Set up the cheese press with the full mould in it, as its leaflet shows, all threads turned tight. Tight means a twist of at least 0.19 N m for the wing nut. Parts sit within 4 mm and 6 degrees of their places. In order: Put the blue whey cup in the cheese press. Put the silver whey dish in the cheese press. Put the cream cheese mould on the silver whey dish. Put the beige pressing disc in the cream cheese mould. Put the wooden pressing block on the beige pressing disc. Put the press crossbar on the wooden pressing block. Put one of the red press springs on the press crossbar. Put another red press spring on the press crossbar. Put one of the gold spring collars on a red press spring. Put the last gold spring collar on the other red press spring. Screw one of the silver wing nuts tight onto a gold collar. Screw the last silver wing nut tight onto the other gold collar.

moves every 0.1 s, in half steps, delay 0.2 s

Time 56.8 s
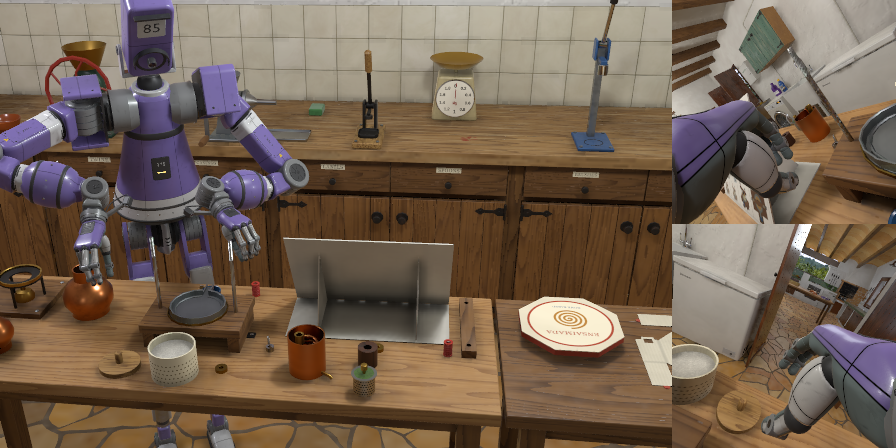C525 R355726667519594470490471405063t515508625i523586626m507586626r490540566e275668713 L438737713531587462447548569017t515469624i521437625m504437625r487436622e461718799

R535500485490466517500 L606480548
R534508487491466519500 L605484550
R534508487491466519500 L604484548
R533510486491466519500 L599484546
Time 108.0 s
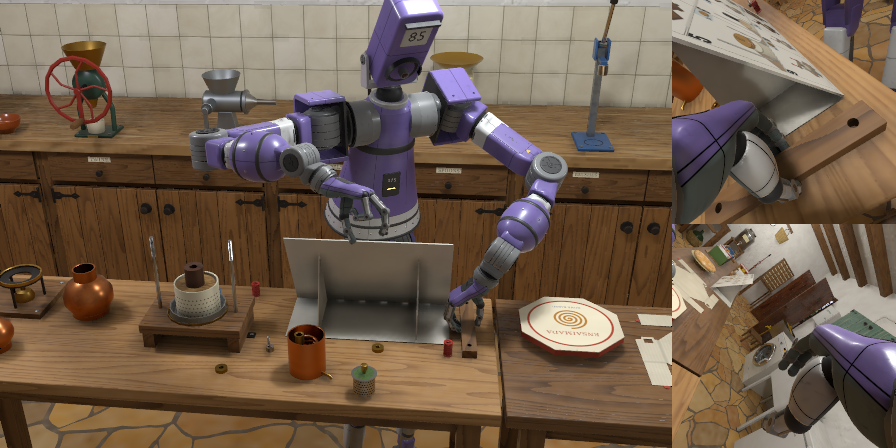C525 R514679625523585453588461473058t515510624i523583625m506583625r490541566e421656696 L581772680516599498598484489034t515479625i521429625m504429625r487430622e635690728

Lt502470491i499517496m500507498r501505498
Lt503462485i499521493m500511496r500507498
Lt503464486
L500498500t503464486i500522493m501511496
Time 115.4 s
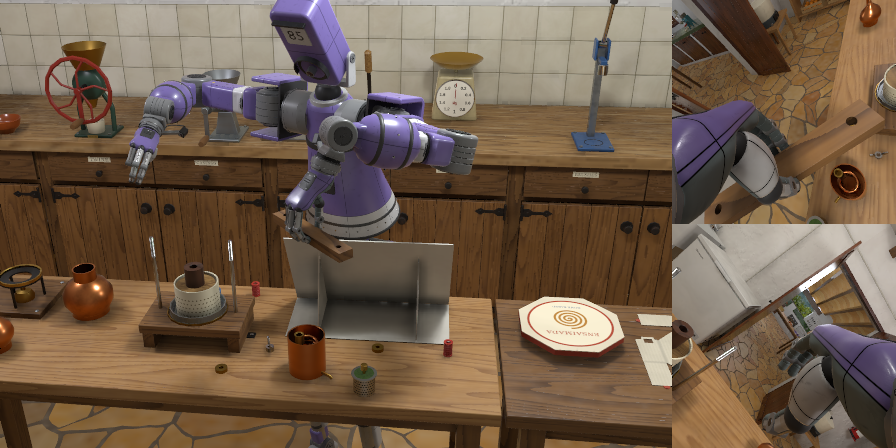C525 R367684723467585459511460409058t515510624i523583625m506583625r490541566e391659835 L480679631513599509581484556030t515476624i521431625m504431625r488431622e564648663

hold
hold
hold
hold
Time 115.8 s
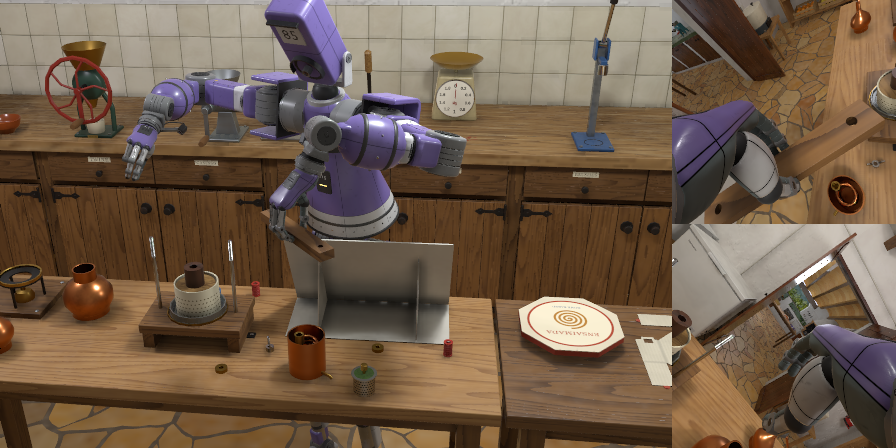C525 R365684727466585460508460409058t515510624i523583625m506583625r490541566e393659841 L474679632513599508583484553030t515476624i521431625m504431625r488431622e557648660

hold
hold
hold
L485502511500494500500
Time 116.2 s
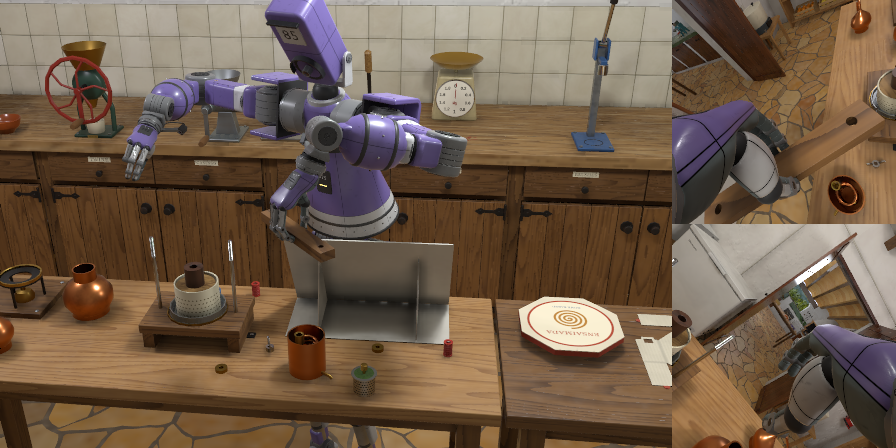C525 R365684727466585460508460409058t515510624i523583625m506583625r490541566e393659841 L474679632513599508583484553030t515476624i521431625m504431625r488431622e558648660

L465506524500488500500
L440512542498480501500
L425516552498474501500
L415518561498472501500
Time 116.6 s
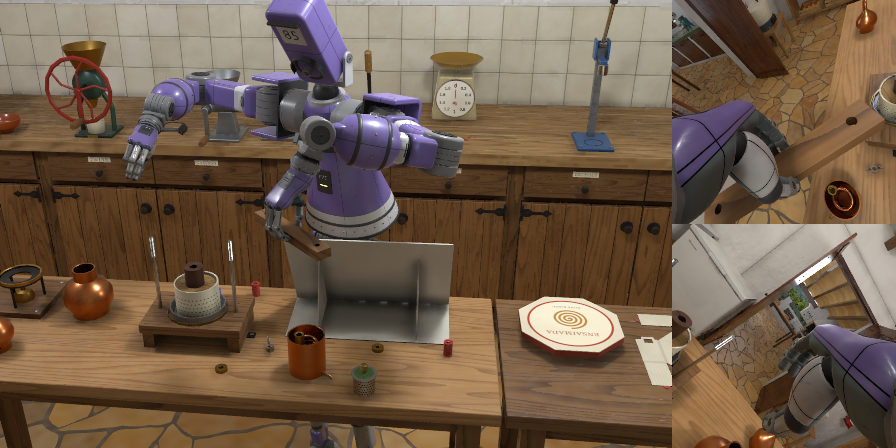C525 R365684727466585460508461409058t515510624i524583625m506583625r490541566e393659841 L470680635513599509580484558030t515476624i521431625m504431625r488431622e555648660

L413518562500470500500t503464486e418482488
L410518563501468502500
L412516563499468503500
L412518563499470503500
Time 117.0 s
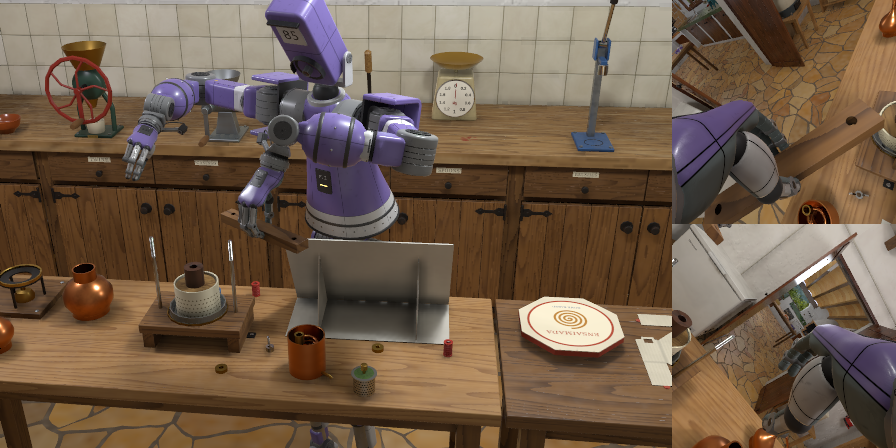C525 R365684727465585460508461408058t515510624i524583625m506583625r490541566e393659841 L452684647510599511566485573030t515476624i521431625m504431625r488431621e541645657

L412518563498470501500e390488513
L410518563498468501500e385488522
L410518563498468501500e385492531
L412524563499468503500e385502537
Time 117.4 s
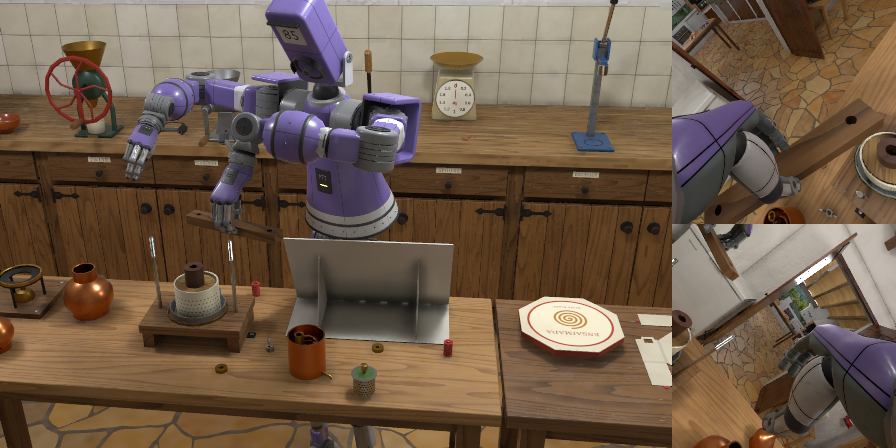C525 R365684727465585460508461409058t515510624i524583625m506583625r490541566e393659841 L434688660507599512549486586030t516476624i521431625m504431625r488432621e519643657

L415522561499470503500e391504545
L419526559499472503500e396510552
L426530554498476501500e408514555
L447536538500486500500
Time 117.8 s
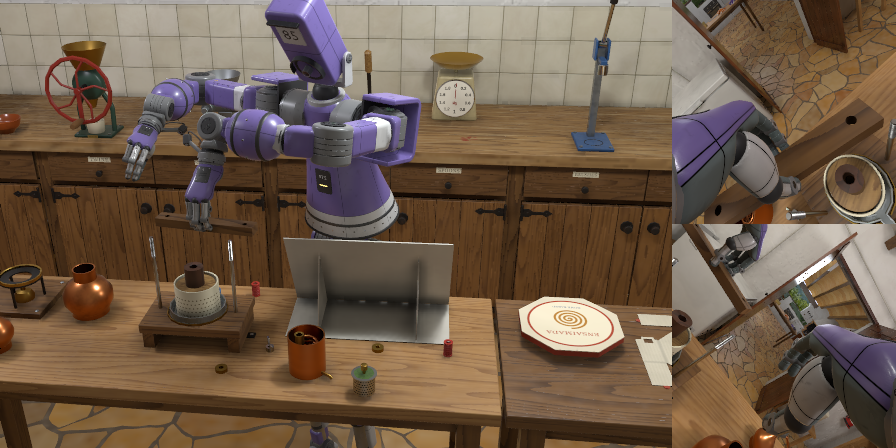C525 R365685727466585460508461408058t515510624i523583625m506583625r490541566e393659841 L415693673503599512528487595030t516476624i521431625m504431625r488432621e495643665

L472534521
L490522507
L498508501
hold
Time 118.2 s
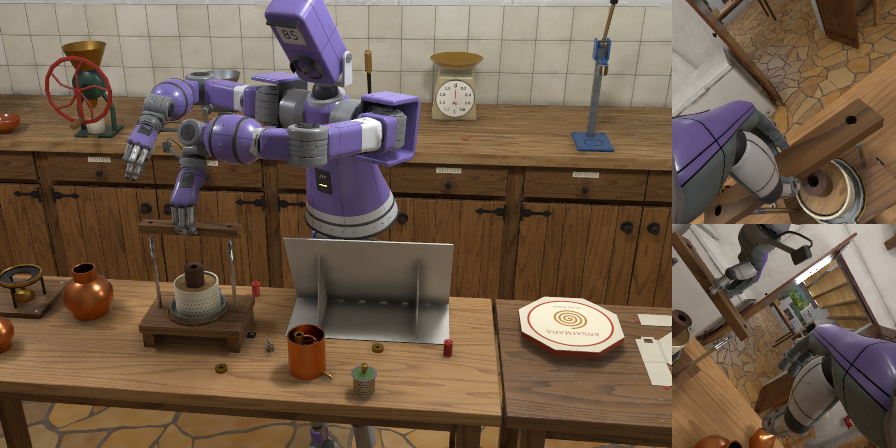C525 R365684727466585460508461409058t515510624i523583625m506583625r490541566e393659841 L406700680502599512520487597030t516476624i521431625m504431625r488432621e482646673

hold
L500504500500498500500
L499508498500496500500
L497512499498494501500
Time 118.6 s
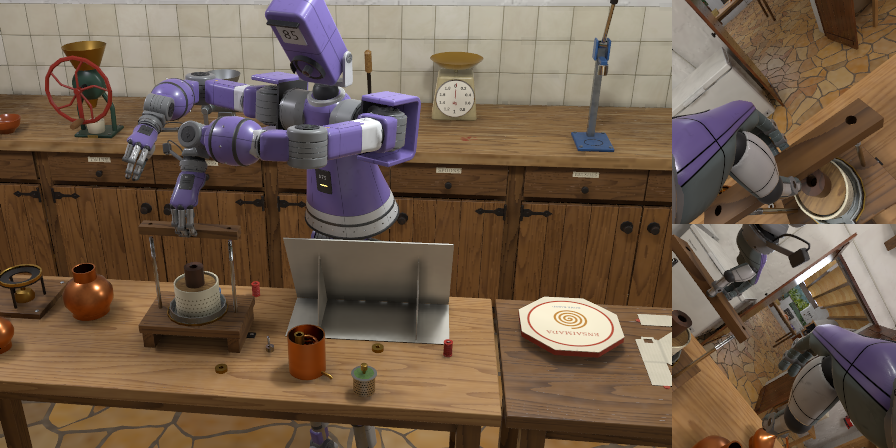C525 R365684727466585460508460409058t515510624i523583625m506583625r490541566e393659841 L406700680502599512520488597030t516476624i521431625m504431625r488432621e481647673

L498512501
L498512501500498500500
L500512500
L500512500
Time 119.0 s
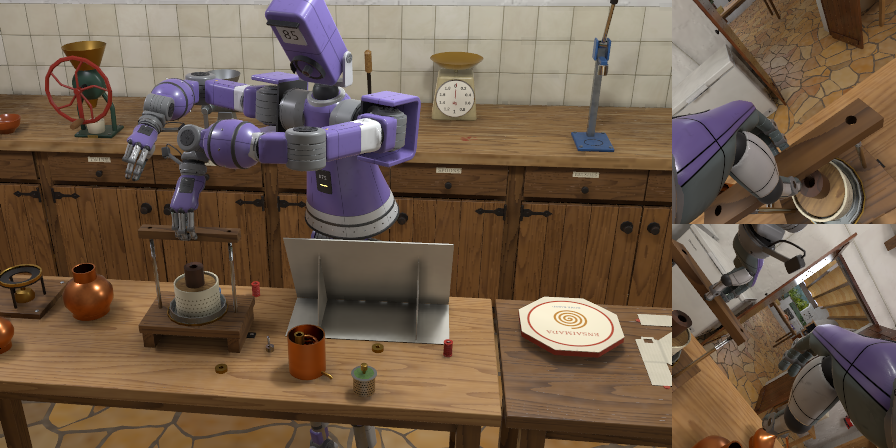C525 R365684727466585460508460409058t515510624i524583625m506583625r490541566e393659841 L405703680501599512517488598030t516476624i521431625m504431625r488432621e480648674

L500510500
L500506500
hold
hold
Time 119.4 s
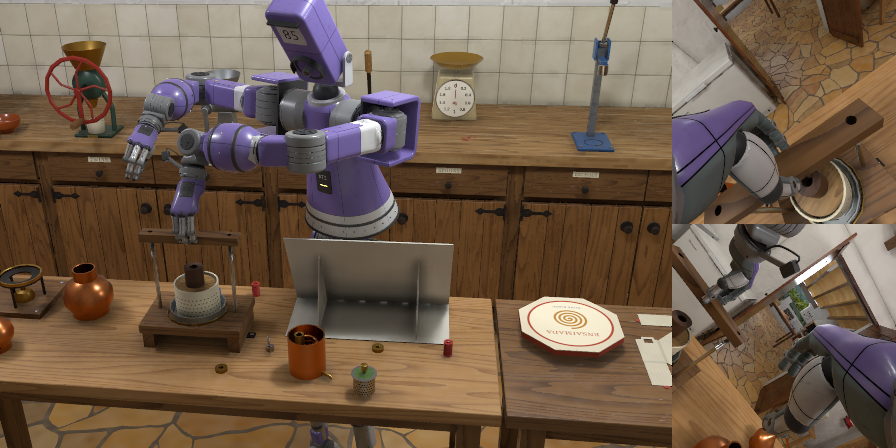C525 R365684727466585460508461409058t515510624i523583625m506583625r490541566e393659841 L405705680501599512517488598030t516476624i521431625m504431625r488432621e480650674

hold
L502514499
L500530500
L500544500m500511496r501505499
L500548500e497520499
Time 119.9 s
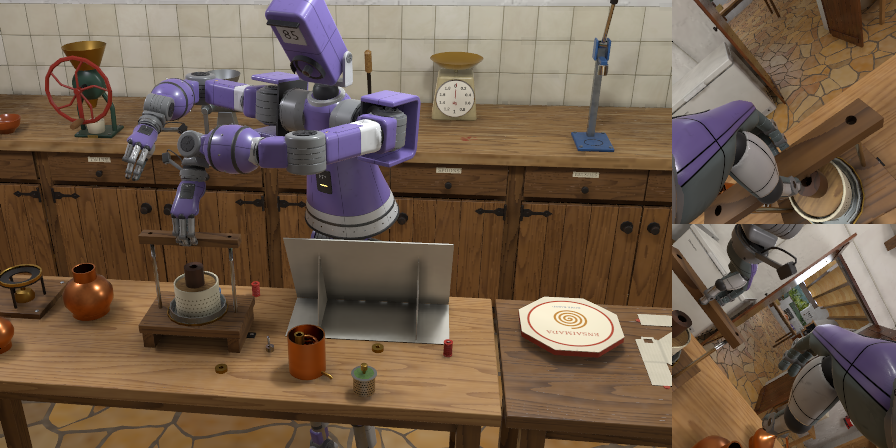C525 R365684727466585460508460409058t515510624i523583625m506583625r490541566e393659841 L405708680501599512517488598030t516476624i521431625m504431625r488432621e480652674

L500550500e498520501
L501546502
L501538502
L500534500
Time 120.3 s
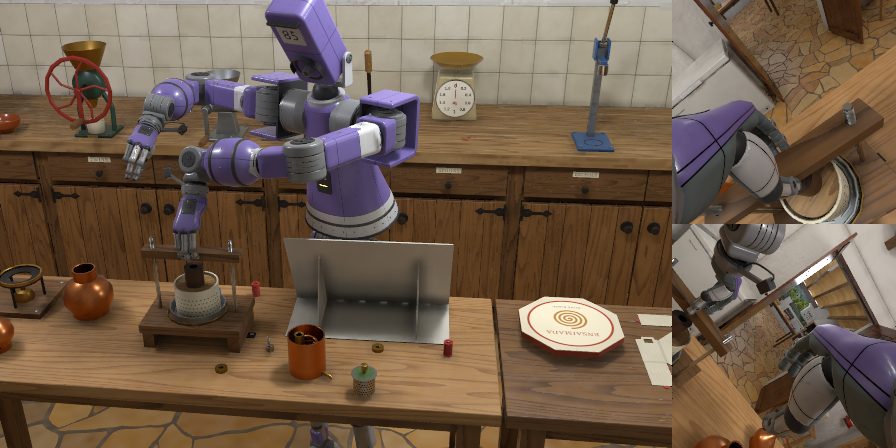C525 R365684727466585460508460409058t515510624i523583625m506583625r490541566e393659841 L405717680501599512517488598030t516476624i521431625m504431625r488431622e480655674

L500518500
L500504500
hold
L500500500
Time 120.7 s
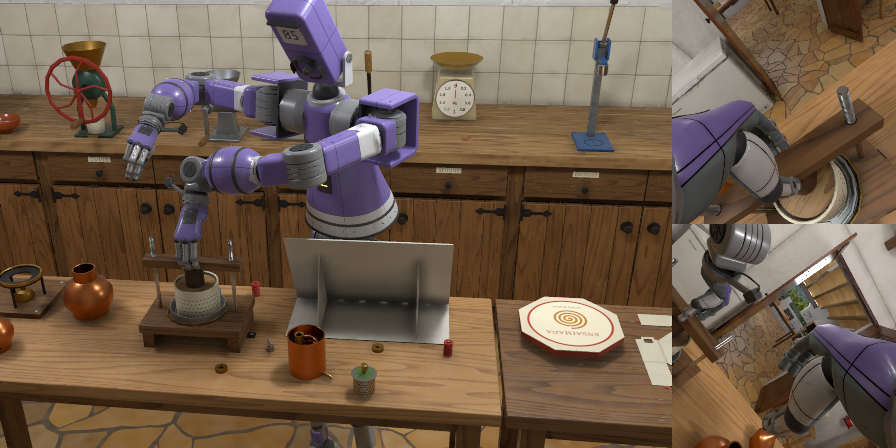C525 R365684727466585460508460409058t515510624i523583625m506583625r490541566e393659841 L405723680501599512517488598030t516476624i521431625m504431625r488431622e479659674

Lt501473491i499517495m500508497r500504499
Lt500490498i500506499m500503499r500502500
L500498500t500501500i500499500m500499500r500499500
Lt500501500i500499500m500499500r500498500
L500498500t500501500i500498500m500498500r500498500
Lt500501500i500498500m500498500r500497500
Lt500506500i500494500m500494500r500494500
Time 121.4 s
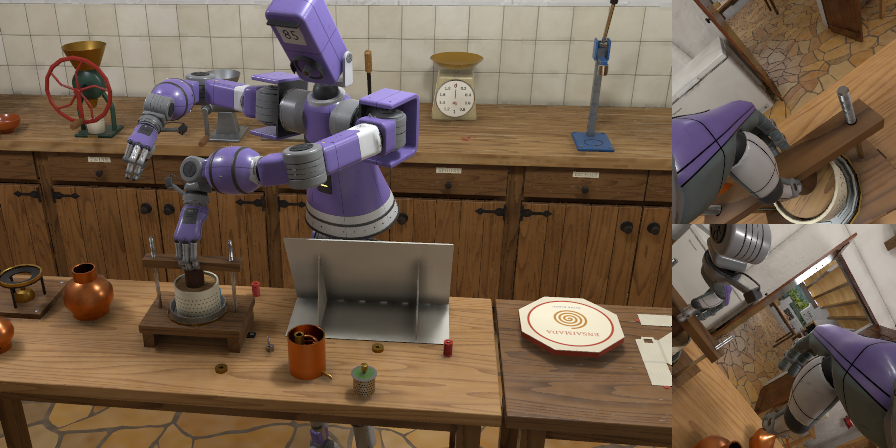C525 R365684727466585460508461409058t515510624i524583625m506583625r490541566e393659841 L405723680501599512517488598035t516479624i521429625m504429625r488430622e479659674

Lt500508500i500493500m500493500r500492500
Lt499506500i500495500m500495500
Lt499502500
R508508499502498499500t500506500i500494500m500494500 L500490500
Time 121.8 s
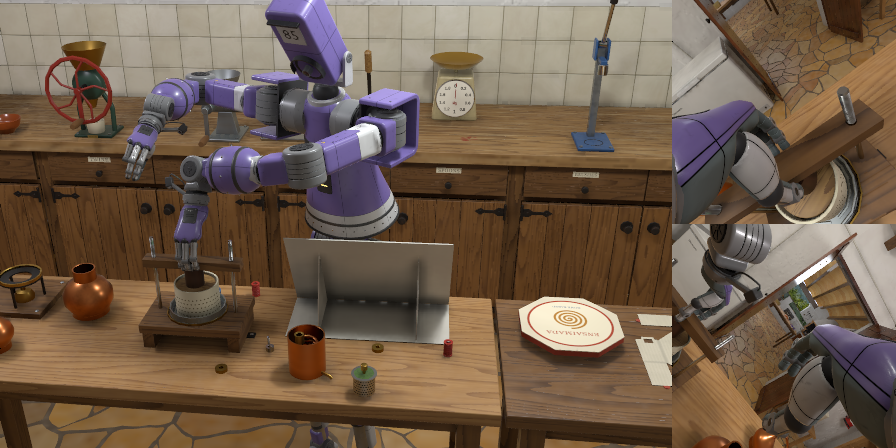C525 R365684727466585460508460409058t515510624i523583625m506583625r490541566e393659841 L405722680501599512517488598047t516484624i521422625m504423625r488423622e479659674

R521522498505494498500t500511500i500489500m500489500 L500472500
R538540497509490496500t500506500i500497500m500498500 L507450497
R554558494513484494500t499500500i500499500m500499500 L523432492
R567570493515482494500t500503500i500497500m500497500 L543428483e540452472
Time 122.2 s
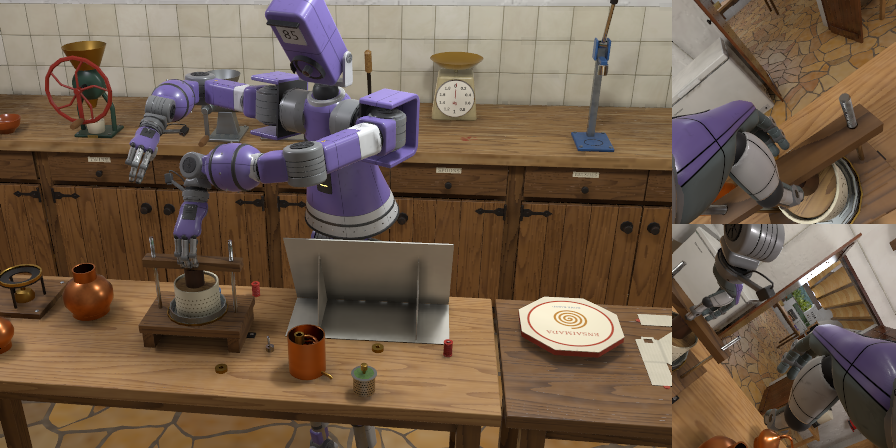C525 R368687727468586461511463408044t515517624i524576625m506576625r490541566e393659841 L405719680501599512517488598048t515485624i521422625m504422625r488421622e480658674

R575576491516480493500 L563432475
R575576491518478492500 L579442470
R574578490518478492500t500507499i500497500m500497499 L588452466
R574580490518478492500t500501500i500499500m500499500 L591466464
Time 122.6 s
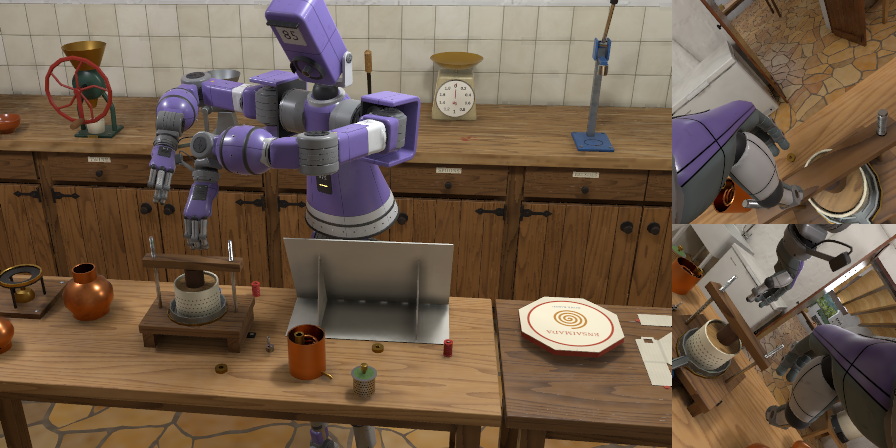C525 R382702726476591467521472406039t515520624i524573625m506573625r490541566e391659838 L415704676501599512517488598048t515485624i521422625m504422625r488421622e487649668

R573580492518480492500 L595476463e594484466
R573578492516480493500i500501500 L598482464e599486472
R577580492516478493500 L600484463e605492476
R577578492518478492500 L597488462e604498483
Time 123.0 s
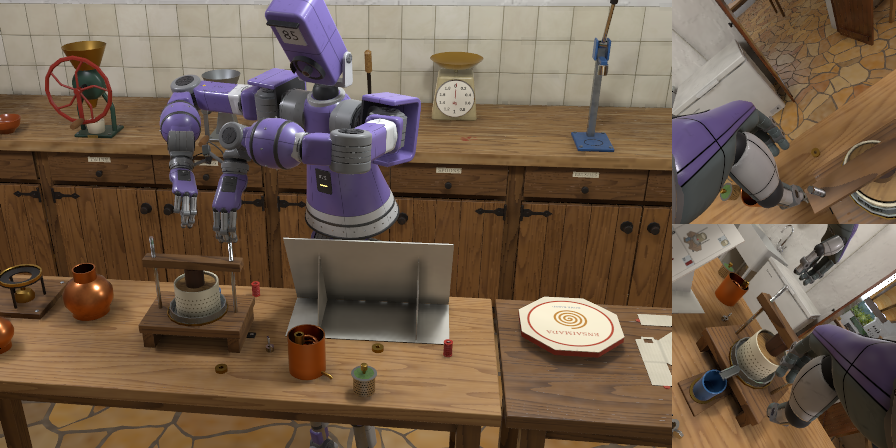C525 R397719724486596477534483408035t515522624i523571625m506572625r490541566e386660830 L435697669501599512517488598048t515485624i521422625m504422625r488421622e506645660

R581578495518478492500 L599492461e609502490
R583570494519478494500 L597494462e608504497
R588568497518478492500e478528416 L594494466
R583566496516480493500e484532418 L577498471
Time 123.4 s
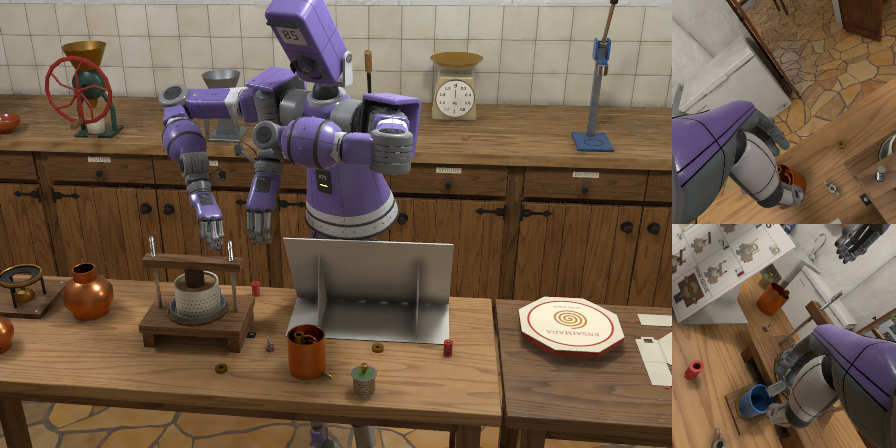C525 R414735723494599487548492413036t515521624i524572625m506572625r490541566e380664817 L455695661501599512517488598048t515485624i521422625m504422625r488421622e528644656

R576564500515482494500e492538423 L558494477
R563564503511488495500e499542437 L537500486
R542554506505494498500e504536463
R522534506
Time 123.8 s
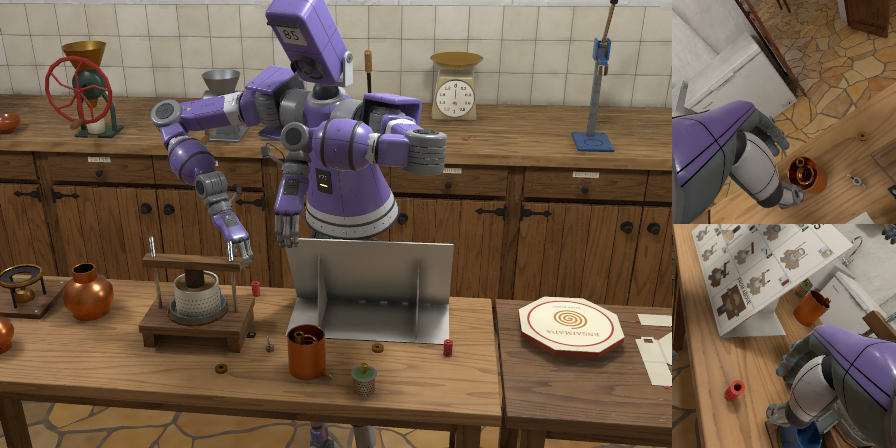C525 R431749723499600499559500420036t515521624i524572625m506572625r490541566e376671800 L470694656501599512517488598048t515485624i521422625m504422625r488421622e546646657

R508514503
hold
hold
hold
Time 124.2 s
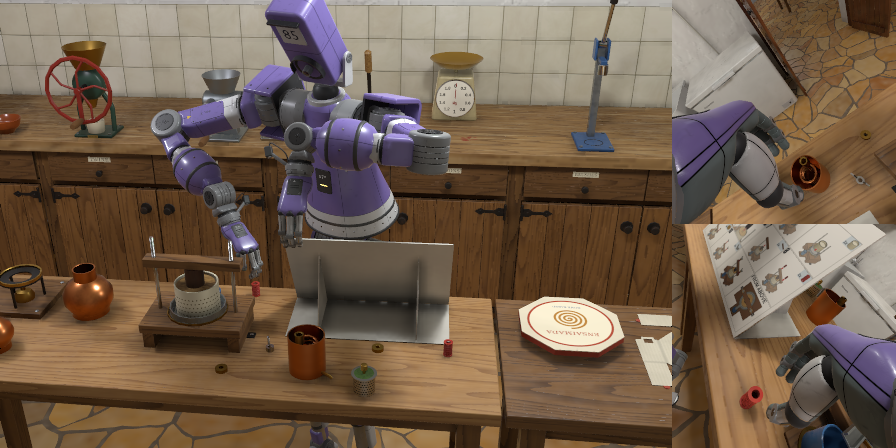C525 R435755724500600500561500420036t515521624i524572625m506572625r490541566e377677795 L471694655501599512517488598048t515485624i521422625m504422625r488421622e549646658

R502516504
R505532507
R511546510
R513552510
R513548510
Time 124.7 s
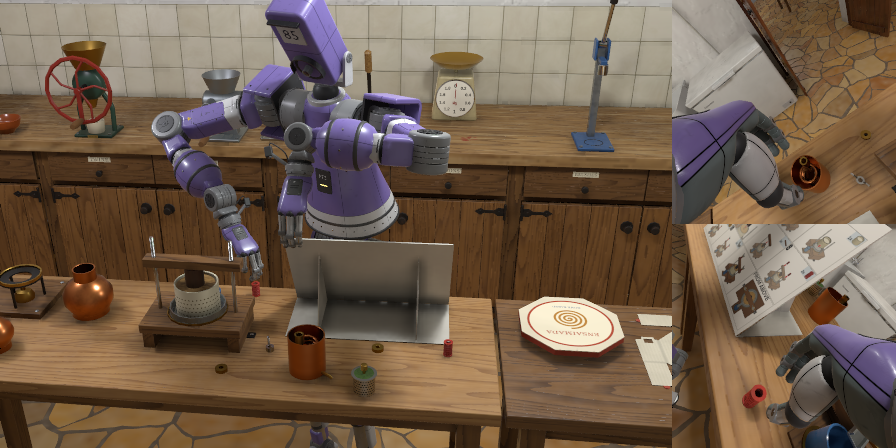C525 R436758725500600500561500420036t515521624i524572625m506572625r490541566e377679795 L471694655501599512517488598048t515485624i521422625m504422625r488421622e549646658

R510536509t500503500i500498500m500497500
R506520504t500505500i500496500m500495500
R503510501t500505500i500496500m500495500
Rt500505500i500496500m500495500
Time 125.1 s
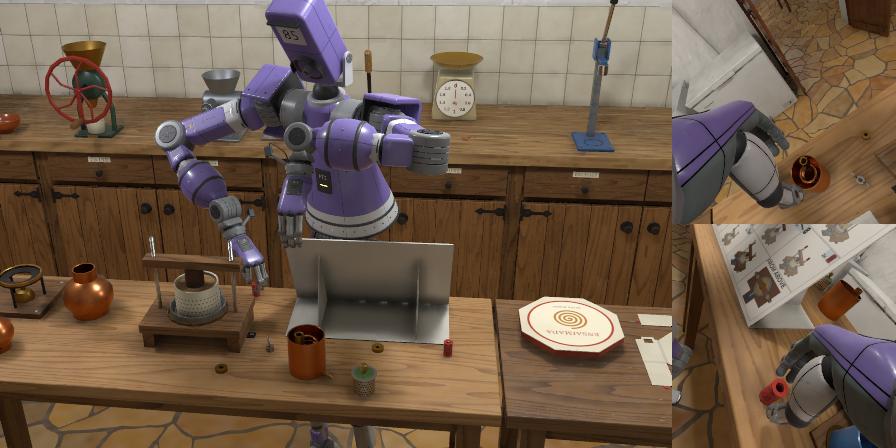C525 R438768727500600500561500420035t515522624i524572625m506571625r490541566e379685795 L471694655501599512517488598048t515485624i521422625m504422625r488421622e549646658

Rt500504500i500496500m500495500
Rt500504500i500496500m500495500
Rt500504500i500496500m500495500
Rt500504500i500496500m500495500
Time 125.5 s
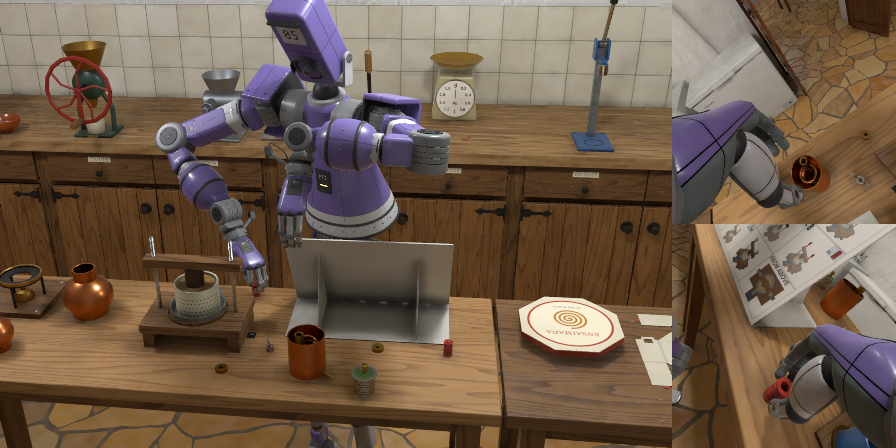C525 R439769727500600500561500420023t515528624i524567625m506565625r490541566e380686794 L471694655501599512517488598048t515485624i521422625m504422625r488421622e549646658

Rt499499500i500495500m500500499
Ri500495500m500501499
Rt500509497i500498499m500495498
Rt502519495i499496498m499491498r500500497
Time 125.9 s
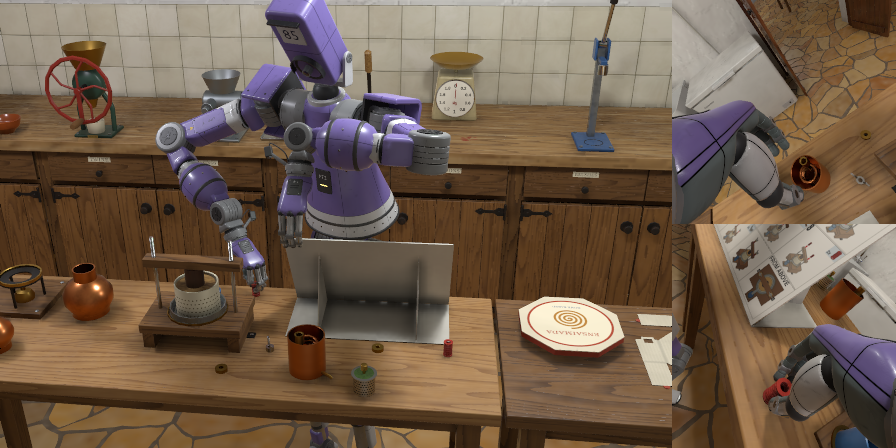C525 R439769727500600500561500420018t515529625i524563626m506562626r490541566e380686795 L471694655501599512517488598048t515485624i521422625m504422625r488421622e549646658

R500498500t502516496i499497498m500493498
R500482500t502515496i499494498m500493497r500500497
R500464500t502514495i498492497m500492496r500500497
R500450500t501515495
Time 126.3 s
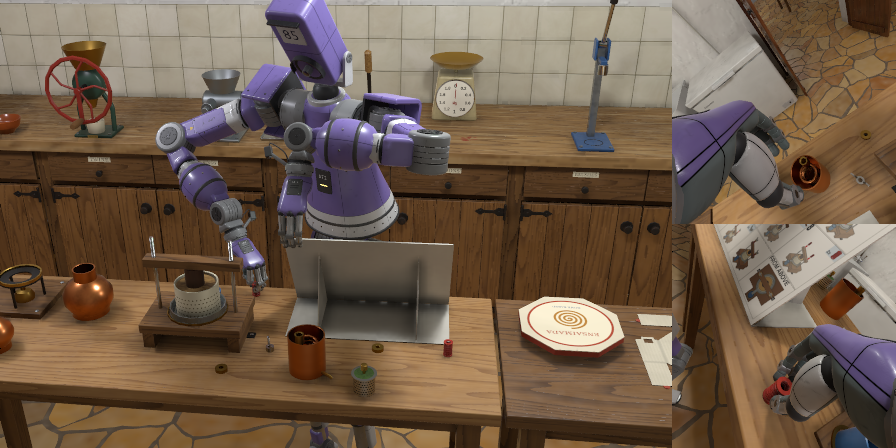C525 R439769727500600500561500420015t515532624i524563625m506561626r490541563e380686795 L471694655501599512517488598048t515485624i521422625m504422625r488421622e549646658

R500452500r500500497
R500466500t501516495i499492498r500501497
Ri499491498m500492497
Rt501517495r500501497
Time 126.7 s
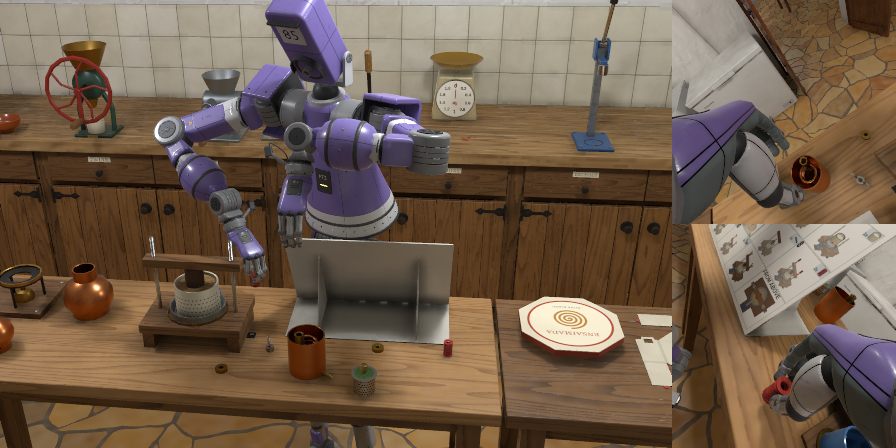C525 R439760727500600500561500420015t516532624i523563625m506560625r490541560e378681796 L471694655501599512517488598048t515485624i521422625m504422625r488421622e549646658

R500500500m500491496r500501498
R500496500i498491497
R497480497t501518494i498490497r500501499
R490460491500502500500m499490496
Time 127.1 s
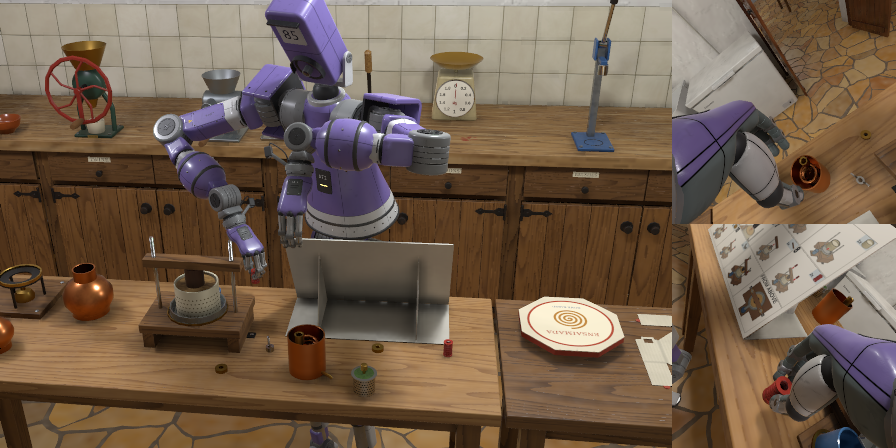C525 R439759727500600500561500420015t516532624i524563626m507560625r490542557e378680797 L471694655501599512517488598048t515485624i521422625m504422625r488421622e549646658

R474438481500506500500t502519494
R457426471500512500500i498490496
R445418463499518498500t502520493m500490495e491446510
R440416458499518498500i498489496
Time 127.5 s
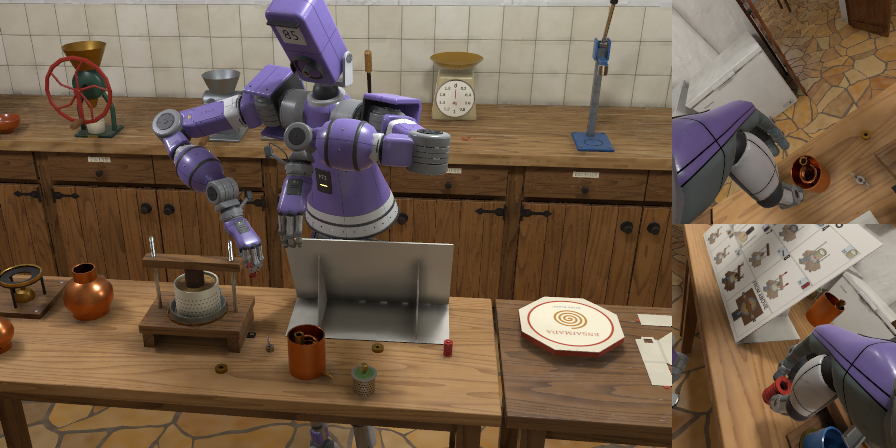C525 R436751725500600500559500419015t515532624i524563626m506560625r490543556e377676798 L471694655501599512517488598048t515485624i521422625m504422625r488421622e549646658

R439416455500520500500
R439416455500520500500
R440416457500518500500
R437414455500518500500
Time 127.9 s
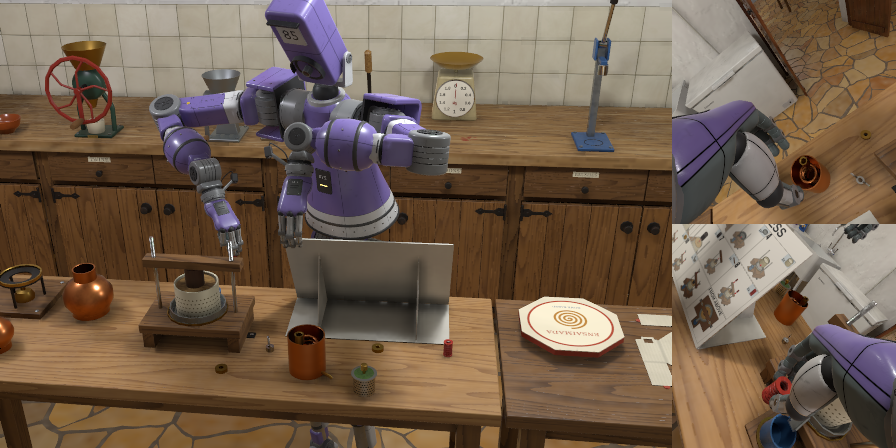C525 R424734717501600499548499412015t516532624i524562625m507560625r490543556e375666800 L471694655501599512517488598048t515485624i521422625m504422625r488421622e549646658

R438418453500518500500
R437422451497518499500
R434424448497520499500e499470477
R430430445500520500500e498470470
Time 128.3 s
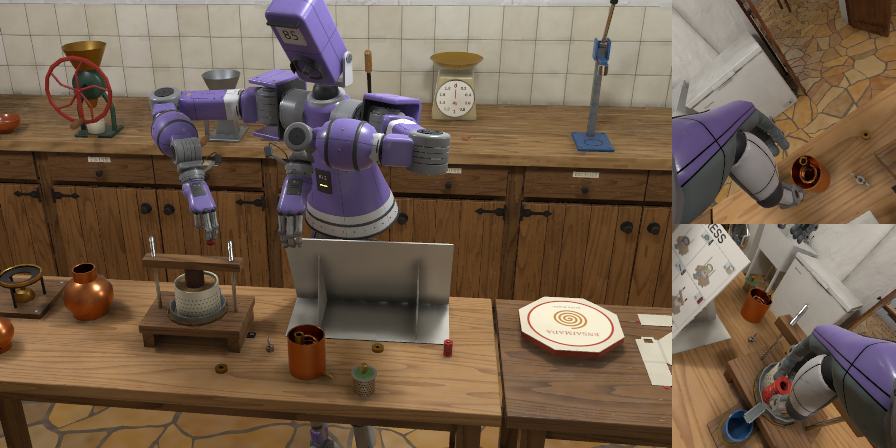C525 R412717708501600500536499407015t516532624i524562625m507560625r490543556e375659799 L471694655501599512517488598048t515485624i521422625m504422625r488421622e549646658

R427438442500518500500e498474461
R425444439500518500500e501480456
R424452437498518501500e501482452
R428462440498516501500
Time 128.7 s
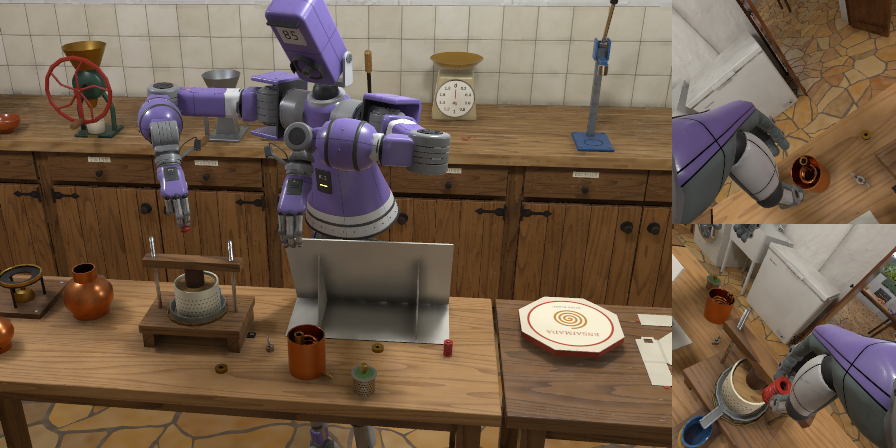C525 R397702697502600499523498403015t516532624i524562625m507560625r490543556e375654793 L471694655501599512517488598048t515485624i521422625m504422625r488421622e549646658

R447490458500510500500
R467508475
R484516489
hold
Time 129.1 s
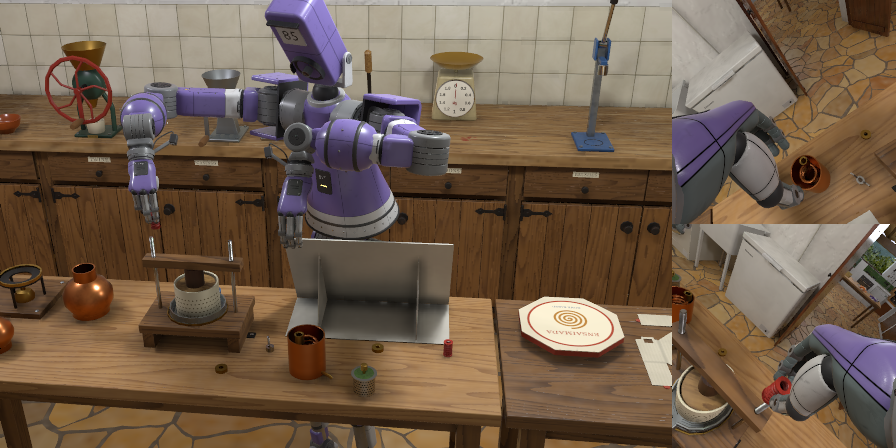C525 R383695685502600498513498401014t516532624i524562625m507560625r490543556e375651784 L471694655501599512517488598048t515485624i521422625m504422625r488421622e549646658

hold
hold
R501504502497500503500
R502510504496500506500
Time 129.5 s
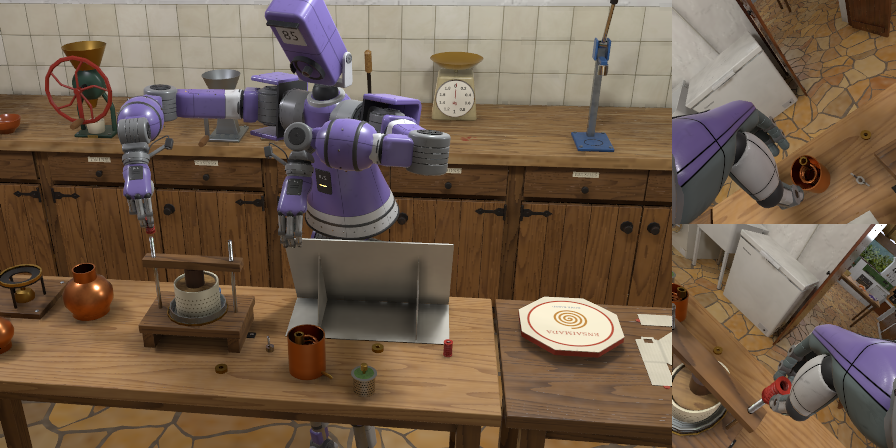C525 R381697684502600498513498401014t516532624i524562625m507560625r490543556e375652782 L471694655501599512517488598048t515485624i521422625m504422625r488421622e549646658

R502514504495500504500
R503514501
R500514500
R500512500
